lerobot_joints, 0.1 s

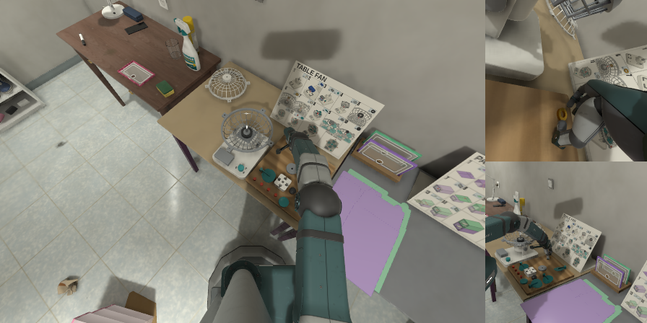R joints -81 85 45 10 -21, 178 744 20, 22 3 -97, -13 99 0, 19, tips 17 23 106, 17 71 107, 6 43 74. Torso joints 715. Base. Head 90 65. Camera -60 234 884, 0 42 -91, 100 0 0
{"j1.pos": -80.8, "j2.pos": 85.4, "j3.pos": 45.3, "j4.pos": 10.4, "j5.pos": -20.8, "grip.pos": 20, "thumb_x.pos": 16.6, "thumb_y.pos": 22.9, "thumb_z.pos": 106.3, "index_x.pos": 16.8, "index_y.pos": 71.0, "index_z.pos": 107.4, "middle_x.pos": 6.1, "middle_y.pos": 43.4, "middle_z.pos": 74.2, "t1.pos": 714.9, "forward.pos": 0.0, "left.pos": 0.0, "turn_left.pos": 0.0, "pan.pos": 89.9, "tilt.pos": 65.0}

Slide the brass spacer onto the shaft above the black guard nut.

{"j1.pos": -80.8, "j2.pos": 86.5, "j3.pos": 44.2, "j4.pos": 10.3, "j5.pos": -20.8, "grip.pos": 20, "thumb_x.pos": 16.3, "thumb_y.pos": 23.2, "thumb_z.pos": 106.2, "index_x.pos": 16.5, "index_y.pos": 70.9, "index_z.pos": 107.1, "middle_x.pos": 6.1, "middle_y.pos": 43.5, "middle_z.pos": 74.6, "t1.pos": 715.0, "forward.pos": 0.0, "left.pos": 0.0, "turn_left.pos": 0.0, "pan.pos": 89.9, "tilt.pos": 65.0}
